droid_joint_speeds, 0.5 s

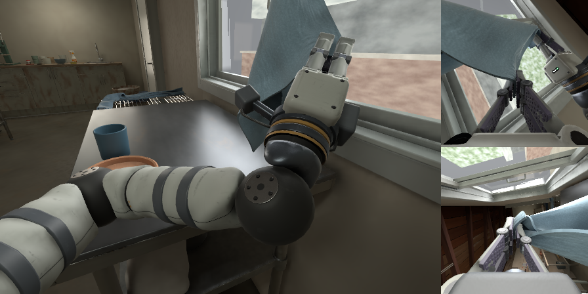R joints 169 14 59 78 46 18 18, 573 51 435, 83 54 13, 2 22 -98, 3. L joints 100 21 107 122 -32 80 152, 491 2 280, 82 -17 54, -56 -14 82, 3. Torso joints 391. Head 21 25. Camera 143 32 284, 85 32 -43, 35 -94 0

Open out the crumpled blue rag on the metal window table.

[0.02, 0.11, -0.03, 0.09, 0.12, -0.08, -0.20, 1.00, 0.13, 0.50, 0.46, 0.46, 1.21, -0.24, -0.01, 1.00, 0.001, 0.00, 0.00]
